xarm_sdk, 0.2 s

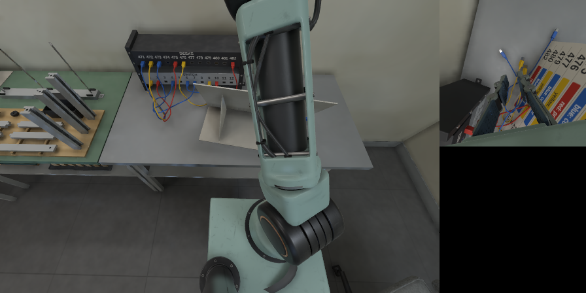R 584 -58 934, 10 -15 -98, -82 -57 0, 23. Base. Camera -15 137 1405, 49 1 -87, 3 -100 0
arm.set_servo_cartesian([583.8, -58.3, 933.7, -179.9, -10.5, -55.5])
arm.set_gripper_position(142)
base.move(0.0, 0.0, 0.0)

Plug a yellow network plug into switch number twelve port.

arm.set_servo_cartesian([579.0, -66.5, 900.7, -180.2, -14.3, -65.4])
